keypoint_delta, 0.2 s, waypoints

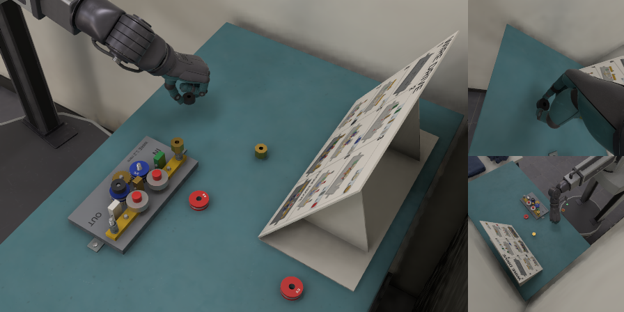R -89 838 854, -1 100 -1, 88 1 47, 5, tips 15 28 122, 15 64 122, 7 32 76, -8 29 69, -16 30 60. Base. Camera 890, 1 77 63, 100 -1 0

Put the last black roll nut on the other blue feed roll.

R475469447509500498494500501t501512497i501490498m500499497r500499497l500501498 B500500500
